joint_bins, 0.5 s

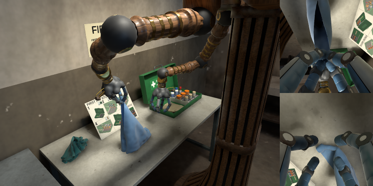R joints 49 39 -114 113 36 -87 -32, 434 8 978, 2 12 -99, -27 96 11, 54, tips 0 -37 179, 37 0 179, 0 37 179, -37 0 179. L joints 84 92 -118 118 107 -50 -124, 495 360 1187, 1 -49 -87, 81 52 -27, 0, tips 0 9 180, 11 2 181, 1 -10 179, -10 -1 178. Torso joints 648. Base. Camera -231 1122 1678, 56 -73 -40, -81 -59 -5

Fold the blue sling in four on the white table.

98 115 148 110 120 115 141 72 128 128 128 128 128 128 128 128 128 128 128 128 129 124 118 114 118 127 122 0 128 128 128 128 128 128 128 128 128 128 128 128 128 128 128 128
